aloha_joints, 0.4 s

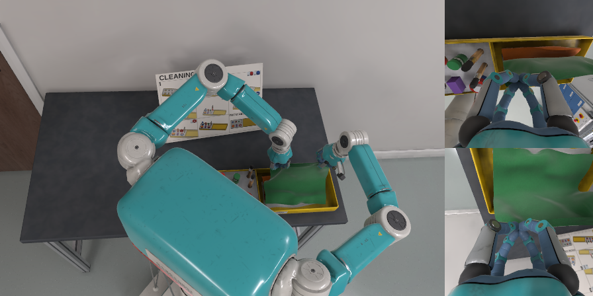R joints 71 37 -67 75 86 -78 -38, 538 -139 962, 0 19 -98, 5 98 19, 2, tips 0 -8 120, 8 0 119, 0 7 119, -7 0 118. L joints 96 23 -97 91 -86 58 82, 424 -15 963, 6 -13 -99, 100 -6 7, 2, tips 0 9 120, 9 0 121, 0 -6 119, -6 0 119. Torso joints 523. Base. Camera -240 -145 2167, 43 24 -87, 60 -79 8
[1.677, 0.406, -1.702, 1.590, -1.497, 1.020, 1.429, 0.02, 0.000, 0.009, 0.120, 0.009, 0.000, 0.121, 0.000, -0.006, 0.119, -0.006, 0.000, 0.119, 1.238, 0.651, -1.162, 1.311, 1.501, -1.370, -0.662, 0.01, 0.000, -0.008, 0.120, 0.008, 0.000, 0.119, 0.000, 0.007, 0.119, -0.007, 0.000, 0.118, 0.523, 0.000, 0.000, 0.000]

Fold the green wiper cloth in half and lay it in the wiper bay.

[1.643, 0.405, -1.735, 1.562, -1.539, 0.996, 1.397, 0.00, 0.000, -0.006, 0.110, -0.017, 0.000, 0.101, 0.000, 0.015, 0.103, 0.015, 0.000, 0.103, 1.205, 0.609, -1.166, 1.261, 1.463, -1.300, -0.672, 0.00, 0.000, 0.006, 0.110, -0.014, 0.000, 0.104, 0.000, -0.014, 0.104, 0.013, 0.000, 0.104, 0.523, 0.000, 0.000, 0.000]
